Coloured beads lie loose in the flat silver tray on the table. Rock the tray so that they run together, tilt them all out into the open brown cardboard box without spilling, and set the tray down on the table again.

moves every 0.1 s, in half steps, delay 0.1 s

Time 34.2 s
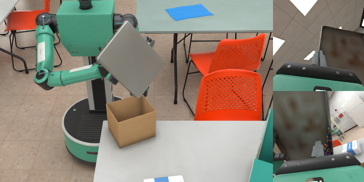C536 R488729588555469422440550438000e372770652 L504693609498421438440550438003e495818686

hold
hold
hold
hold
R500496500
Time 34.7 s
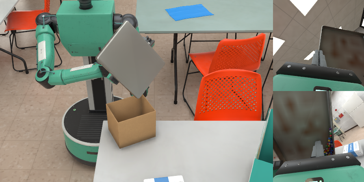C536 R488727586555469422440550438000e372769652 L504693609498421438440550438003e495818686

R501496498
R501494496
R501494496
R501494496
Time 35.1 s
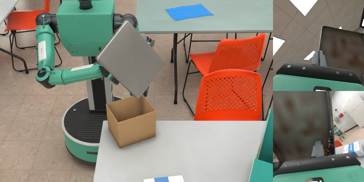C536 R489727585555469422440551438000e373769652 L504693609498421438440550438003e495818686

R501494496
R501494496
R497496503 L497494503497500501500
R496498505
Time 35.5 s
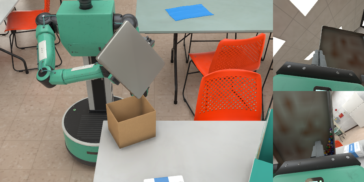C536 R490726584555469422440551438000e374768652 L504693609498421439440550437003e496818686

hold
hold
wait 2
R500502506 L497496503
R516528525 L491496501
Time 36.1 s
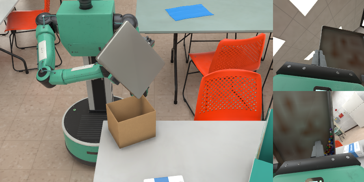C536 R490726584555469422440550438000e374768652 L504693609498421439440550437003e495818686

R536556546 L486494497
R553568546 L484494496e477498493
R559560531 L484494498e475498492
R543538499 L484494498e479498494
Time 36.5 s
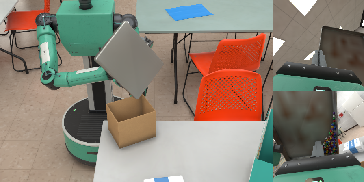C536 R498738592555469422440550438000e382777657 L501693608498421439440550438003e491818685

R519518473 L484494496
R489516462 L488494498
R469524462
R459530461
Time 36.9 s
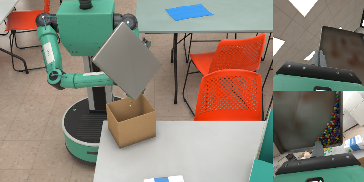C536 R502743587555469422440550438000e385777658 L499693607498420439440550437003e490818684

R461528463
R470522471
R476510484
R462482505
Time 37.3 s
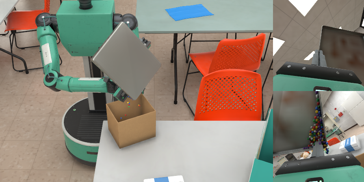C536 R494750579555469422440551438000e379780658 L499693607498421439440550437003e489818684

R443454519
R440436516498500499500
R448430506e451464477
R455430500
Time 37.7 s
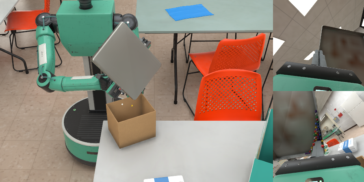C536 R484741581555469422440550438000e367776654 L499693607498421439440550438003e489818684

R461434496
R486462486
R512494479
R531526486
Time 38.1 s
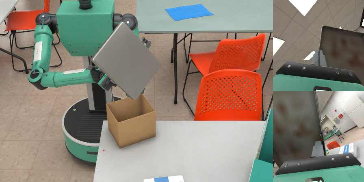C536 R478731579555469422440550438000e364770651 L499693607498421439440550438003e489818684

R535542498
R534548507
R533550509
R533550509
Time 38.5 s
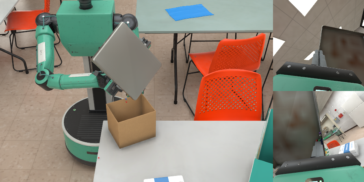C536 R486739577555469422440550437000e371775654 L499693607498421439440550437003e489818684

R535548509
R528538506
R516522508
R509498531
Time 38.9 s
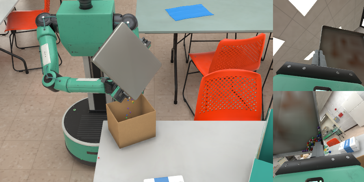C536 R493749578555469422440550437000e379780658 L499693607498421439440550437003e489818684

R509480555
R518466558
R527464542
R524478509
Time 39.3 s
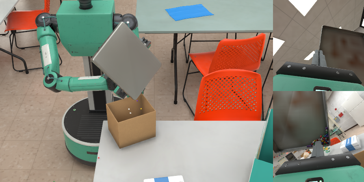C536 R497746588555469422440550438000e381781659 L499693607498421439440550438003e489818684

R513496477e519480495
R495510468e504488495
R480514473e493500497
R474518477
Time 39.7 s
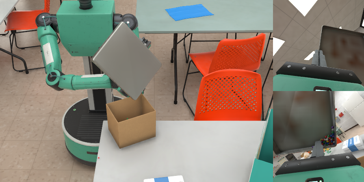C536 R499745585555469422440550438000e383779658 L499693607498421439440550437003e490818684

R474516477
R479516481
R479508488
R462480505
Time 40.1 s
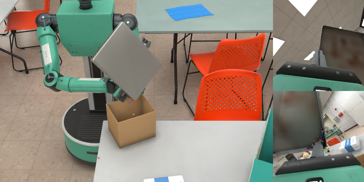C536 R495749579555469422440550437000e380780658 L499693607498421439440550438003e489818684

R441446520
R435426518
R447426503
R482456486
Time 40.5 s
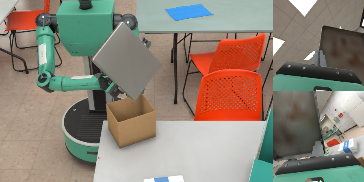C536 R485741581555469422440550438000e370778655 L499693607498421439440550438003e489818684

R513490477
R527518485
R526528499
R523534507
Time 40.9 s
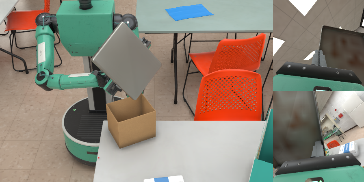C536 R485738577555469422440550437000e371775654 L499693607498421439440550437003e489818684

R523534507
R523536507
R523534507
R518526505
